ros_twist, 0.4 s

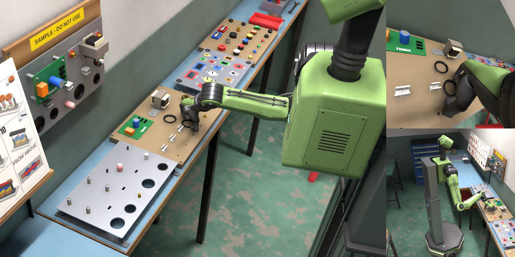R 413 -384 -1, 1 0 -100, 59 -81 1, 33, tips 15 14 109, 15 81 110, 7 43 74, -10 40 66. Base. Camera 240 863 1011, 10 -77 -63, -98 -19 8

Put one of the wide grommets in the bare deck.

twist: {linear: {x: 0.000, y: -0.001, z: 0.000}, angular: {x: 0.00, y: 0.00, z: 0.00}}
gripper: {position: 0.027}
thumb: {thumb_x: 0.003, thumb_y: 0.011, thumb_z: -0.008}
index: {index_x: 0.004, index_y: -0.012, index_z: -0.007}
middle: {middle_x: 0.000, middle_y: 0.000, middle_z: 0.000}
ring: {ring_x: 0.000, ring_y: 0.000, ring_z: 0.000}
cmd_vel: {linear: {x: 0.000, y: 0.000}, angular: {z: 0.000}}
